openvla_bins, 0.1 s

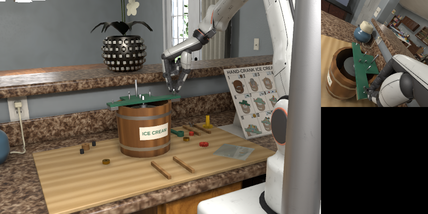R 50 -75 1174, -7 97 24, -98 -10 14, 0, tips 21 56 176, 23 75 179, 9 64 89, -15 61 80, -31 59 73. Base. Camera 430, -3 -97 -24

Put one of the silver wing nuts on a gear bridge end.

128 130 128 128 128 128 1 128 128 128 128 128 128 128 128 128 128 128 128 128 128 128 128 128 128
